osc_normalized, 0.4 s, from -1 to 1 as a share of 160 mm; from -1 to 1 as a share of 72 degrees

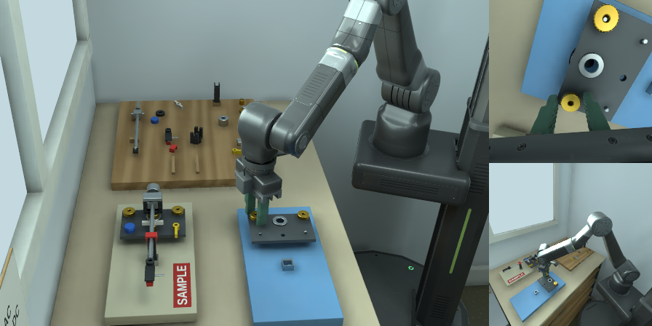R 357 492 71, 0 -1 -100, -71 70 -1, 34. Base. Camera 162 1512 888, 18 -81 -55, -97 -24 4

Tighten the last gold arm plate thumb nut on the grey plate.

[0.004, -0.001, 0.002, 0.006, 0.001, 0.038, 0.99, 0.000, 0.000, 0.000]
